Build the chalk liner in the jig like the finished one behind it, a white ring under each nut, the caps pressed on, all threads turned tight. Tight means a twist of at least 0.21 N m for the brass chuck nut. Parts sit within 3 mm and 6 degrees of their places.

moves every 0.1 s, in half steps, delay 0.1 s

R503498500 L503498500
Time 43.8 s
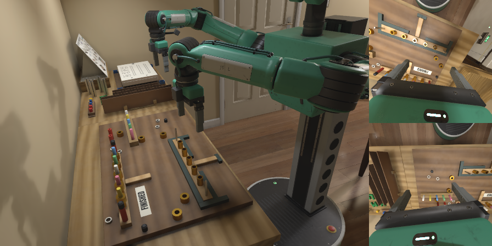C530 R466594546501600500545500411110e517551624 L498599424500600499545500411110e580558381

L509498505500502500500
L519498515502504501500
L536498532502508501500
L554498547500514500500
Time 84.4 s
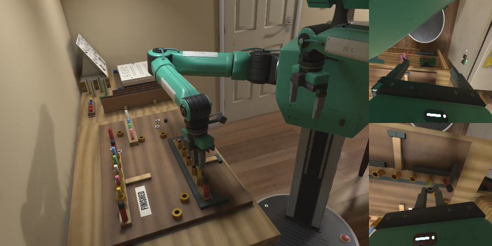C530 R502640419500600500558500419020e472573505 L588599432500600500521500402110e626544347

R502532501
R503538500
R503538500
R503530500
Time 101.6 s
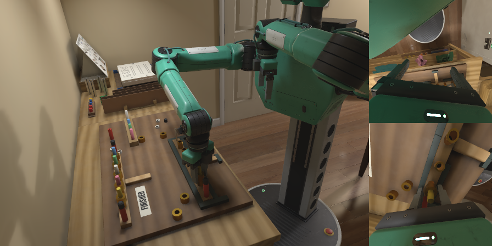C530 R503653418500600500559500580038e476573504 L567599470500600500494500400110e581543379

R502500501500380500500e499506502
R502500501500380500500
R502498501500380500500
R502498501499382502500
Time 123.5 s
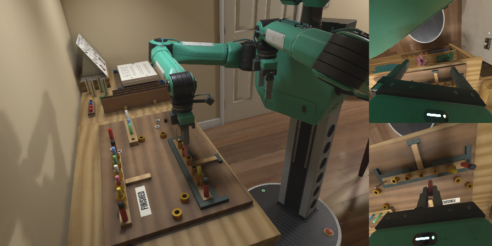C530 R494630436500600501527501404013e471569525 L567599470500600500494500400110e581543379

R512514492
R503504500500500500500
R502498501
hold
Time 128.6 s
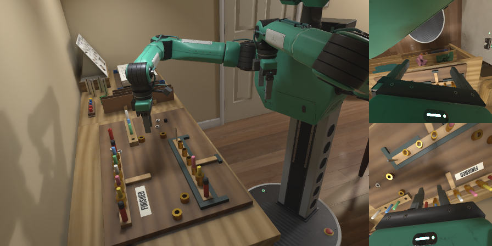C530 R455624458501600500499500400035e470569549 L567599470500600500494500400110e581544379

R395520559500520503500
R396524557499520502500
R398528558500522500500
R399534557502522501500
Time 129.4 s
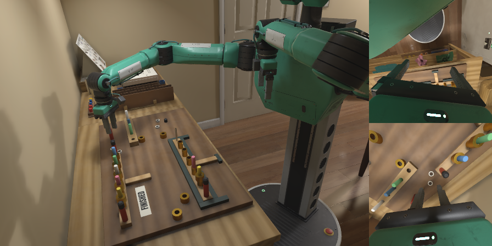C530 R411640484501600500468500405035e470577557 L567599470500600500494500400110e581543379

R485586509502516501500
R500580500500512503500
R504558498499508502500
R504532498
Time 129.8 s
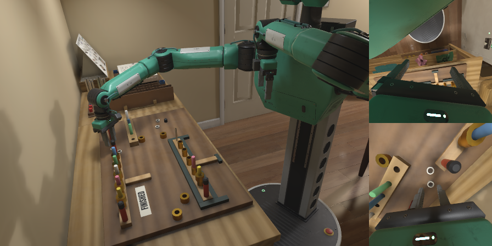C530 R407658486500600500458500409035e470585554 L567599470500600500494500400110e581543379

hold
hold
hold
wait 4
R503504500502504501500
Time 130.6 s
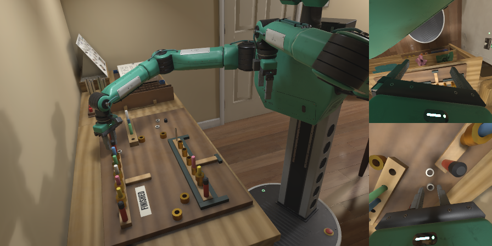C530 R407660486500600500458500409035e470587554 L567599470500600500494500400110e581543379

R503512500502508501500
R503518500500508500500
R503516500500508500500
R503510500500508500500
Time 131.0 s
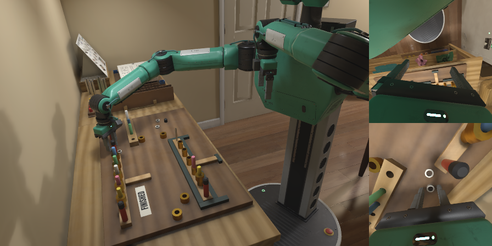C530 R407663486500600500454500411035e470588553 L567599470500600500494500400110e581543379

R503504500499506502482
hold
R503496500500502500500
hold
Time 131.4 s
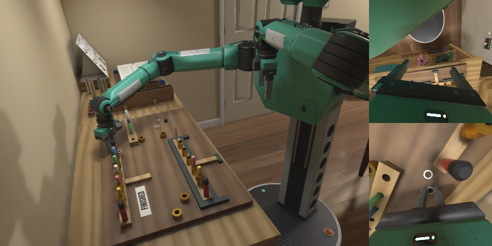C530 R407665486500600500450500413020e470588553 L567599470500600500494500400110e581543379

R503492500
R503468500500496500496
R506436499500492500500
R516406493500488500500e501458506 Le501504496
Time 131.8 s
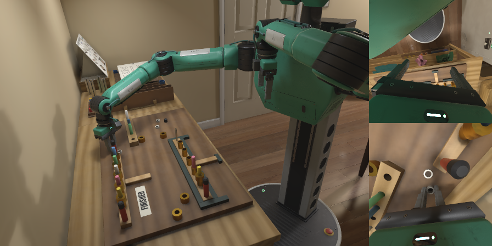C530 R407663486500600500451500413020e470588553 L567599470500600500494500400110e581543379

R534390484500482500500
R563398467500474500500
R589420451502468501500
R605442441502464501500
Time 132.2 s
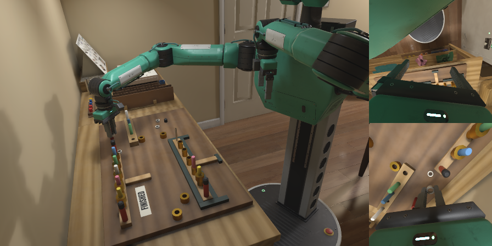C530 R414642482500600500463500407020e470578557 L567599470500600500494500400110e581543379

R612456436501464498500
R616468435501466498500e499482479
R617474433501466498500e498482470
R620480433501464498500e496490458
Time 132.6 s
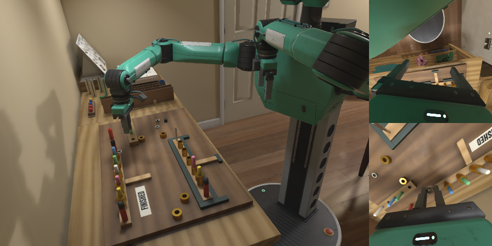C530 R437632468499600500488500401020e471573556 L567599470500600500494500400110e581544379

R620484433498464499500e497488453
R620492433498466499500
R617496433500466500500
R617500433501466498500
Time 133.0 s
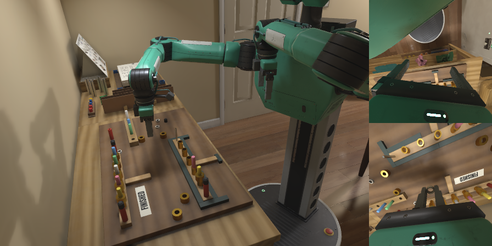C530 R462629453499600500515500401020e470570546 L567599470500600500494500400110e581543379

R617506433501466498500
R614512436500470500500
R604518443500478500500e509502422
R574524460498486499500e508504442
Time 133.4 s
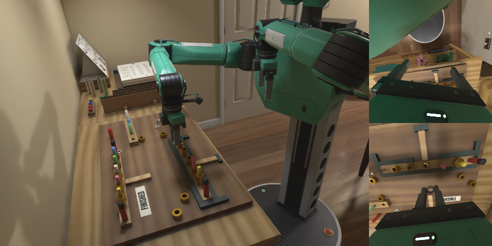C530 R486630438500600501539501408020e470570530 L567599470500600500494500400110e581543379

R542524477498492499500
R518514491498496499500
R506504499500498500500
hold
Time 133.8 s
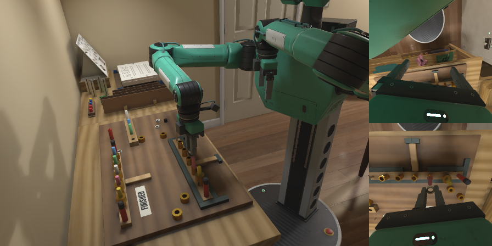C530 R497635432500600500546500411020e471571521 L567599470500600500494500400110e581543379

hold
hold
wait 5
R500498500
hold
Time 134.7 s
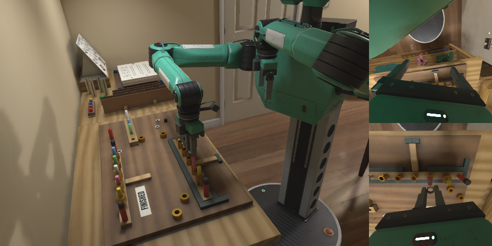C530 R497635432500600500546500411020e471571521 L567599470500600500494500400110e581543379

hold
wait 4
R507510504
R512522505
R510524503
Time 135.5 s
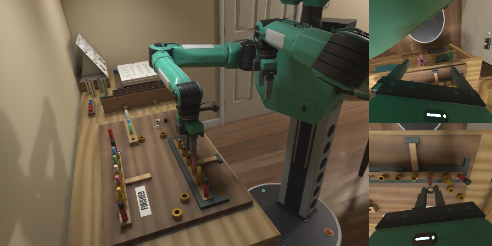C530 R497636432500600500546500411020e471572521 L567599470500600500494500400110e581543379

R506520502
R502516501
R502516501
R503524500
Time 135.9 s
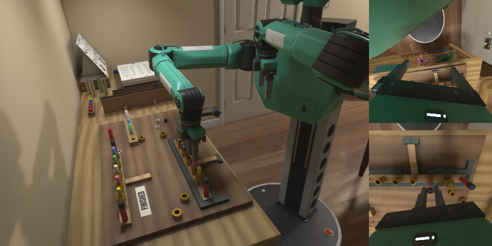C530 R498641433500600500546500411020e471574521 L567599470500600500494500400110e581543379

R503532500
R503538500
R502538501
R502530501
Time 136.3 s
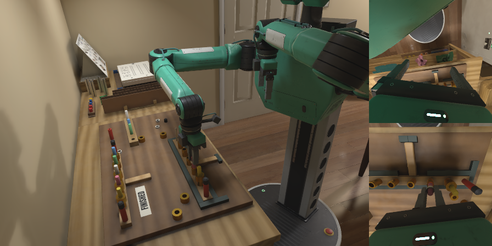C530 R498648433500600500546500411020e471578521 L567599470500600500494500400110e581543379

R503520500
R503508500
hold
hold
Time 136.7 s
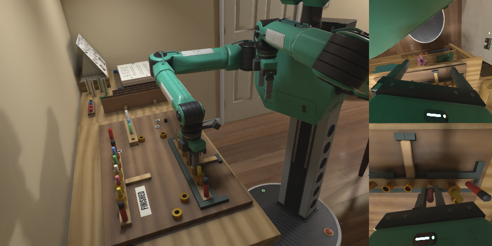C530 R498652433500600500546500411020e471581520 L567599470500600500494500400110e581543379

R503500500500500500510
hold
hold
hold
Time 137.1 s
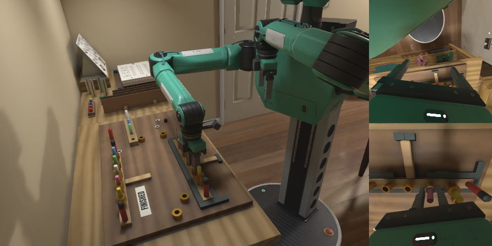C530 R498653433500600500546500411030e471581520 L567599470500600500494500400110e581543379

R502482501
R502456501500498500500
R501434496500496500500
R499422489499494502500
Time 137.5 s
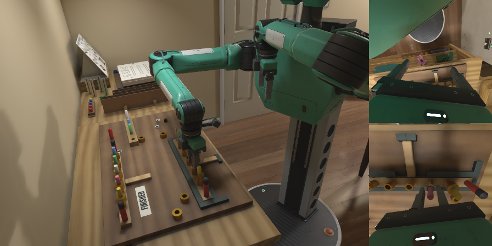C530 R498649433500600500546500411030e471579521 L567599470500600500494500400110e581543379

R492432465500490500508e510464472
R482458431500486500500
R474496406500486500510
R472538399502486501500
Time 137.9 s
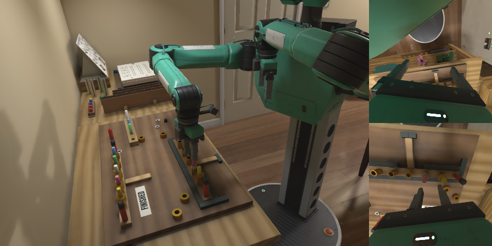C530 R495635425500600500553500415038e473572515 L567599470500600500494500400110e581543379

R474570414502486501500
R484588440499488502500
R491584467497492500500
R496562486
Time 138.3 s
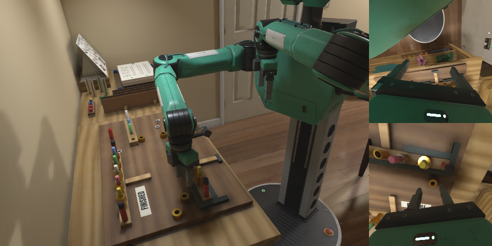C530 R489648407500600501561501421046e478580498 L567599470500600500494500400110e581543379

R500534497499498502500
R503514500
hold
hold
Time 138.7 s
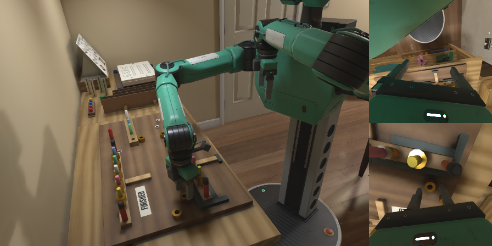C530 R489657405500600500563500422046e479585496 L567599470500600500494500400110e581543379

hold
R500510503
R502522504500498500500
R502526504
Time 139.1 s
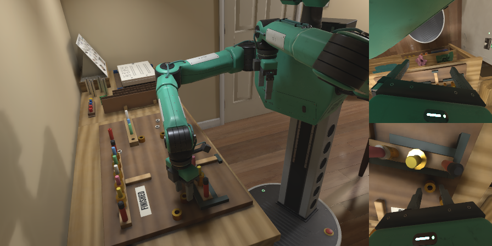C530 R489659405500600500563500422046e479586496 L568599470500600500494500400110e581543379

R502524501499498502500
R503518500500498500500
R503508500500498500475
R502500501500498500500
